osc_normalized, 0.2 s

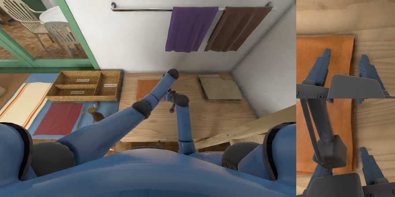R 541 -147 844, 66 21 -72, 14 -98 -16, 53. L 681 -144 842, 50 7 -87, -14 -98 -16, 55. Base. Head 0 58. Camera 100 0 1501, 53 0 -85, 0 -100 0

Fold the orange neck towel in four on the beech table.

[0.009, 0.005, -0.079, 0.000, 0.000, 0.000, -0.13, 0.018, -0.013, -0.080, 0.000, 0.000, 0.000, -0.10, 0.000, 0.000, 0.000, 0.000, 0.000]
